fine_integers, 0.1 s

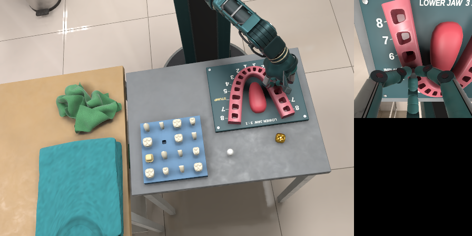R 332 245 62, -1 0 -100, -38 -92 1, 8, tips 0 -12 152, 11 6 152, -11 6 152. Base. Camera 868 64 1110, -36 -13 -92, -3 99 -12
33236,24465,6177,30742,-6145,-157,830,0,-1177,15173,1105,638,15221,-1111,641,15169,0,0,0

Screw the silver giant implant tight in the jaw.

33246,24483,6170,29959,-9620,-62,0,0,-677,14873,305,238,14821,-311,241,14769,-6,0,4
